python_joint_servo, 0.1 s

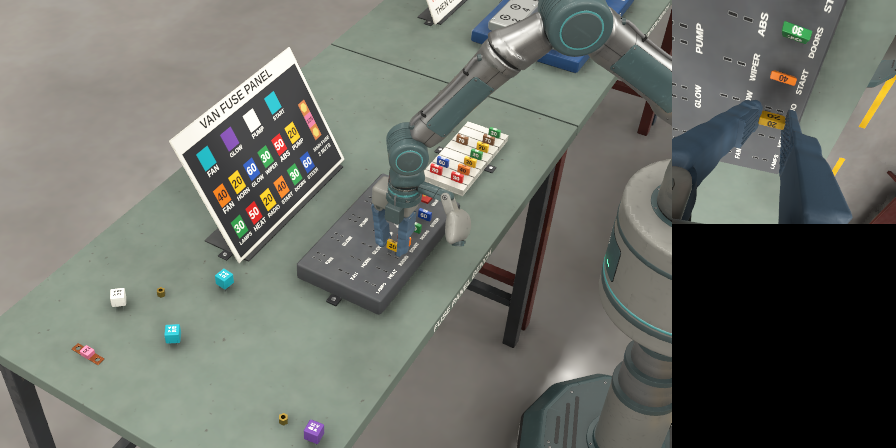R joints -16 46 96 0 38 -56, 591 165 81, 0 0 -100, -95 30 0, 27. Torso joints 240. Base. Camera 385 1492 1346, 18 -72 -67, -97 -25 0
arm.servo_j([-0.287, 0.796, 1.680, -0.002, 0.658, -0.976])
arm.gripper.move(0.027)
torso.move(0.240)
base.move(0.000, 0.000, 0.000)

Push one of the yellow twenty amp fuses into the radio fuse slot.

arm.servo_j([-0.284, 0.797, 1.679, -0.002, 0.658, -0.979])
arm.gripper.move(0.000)
